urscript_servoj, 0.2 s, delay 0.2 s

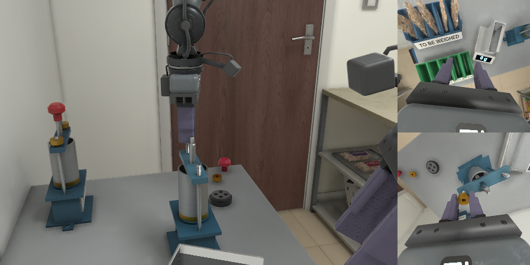R joints 100 12 -129 95 -52 7 -173, 466 -78 232, 0 0 -100, 27 96 0, 27. L joints 47 91 -72 127 -41 -17 -88, 392 370 284, 41 -19 -89, -42 -91 0, 50. Torso joints 558. Camera 588 614 496, -19 -92 -35, -98 21 -1
servoj([1.7389, 0.2024, -2.2560, 1.6507, -0.9119, 0.1173, -3.0115]) # right
rq_move(183) # right
servoj([0.8258, 1.5931, -1.2621, 2.2238, -0.7227, -0.2895, -1.5415]) # left
rq_move(118) # left
set_torso([0.558])

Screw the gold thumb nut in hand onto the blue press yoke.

servoj([1.7166, 0.1907, -2.2724, 1.6320, -0.8921, 0.1060, -3.0149]) # right
rq_move(207) # right
servoj([0.8252, 1.5929, -1.2626, 2.2233, -0.7217, -0.2898, -1.5422]) # left
